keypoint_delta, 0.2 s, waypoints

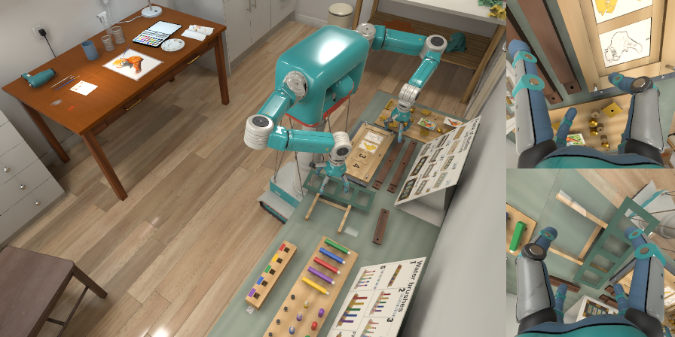R 268 1085 829, -1 100 0, 68 1 73, 118, tips 0 -66 123, 67 0 123, 0 66 123, -66 0 123. L 641 1169 1207, -1 100 1, -100 -1 9, 70, tips 0 42 123, 94 0 111, 0 -41 123, -92 0 112. Base. Camera 1246, -3 77 64, 100 4 0

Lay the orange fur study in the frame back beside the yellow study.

R500500500503500503497500497t500500500i499500500m500500500r501500500 L547499520506501483495500516t500498500i503500498m500501500r496500496 B500500500
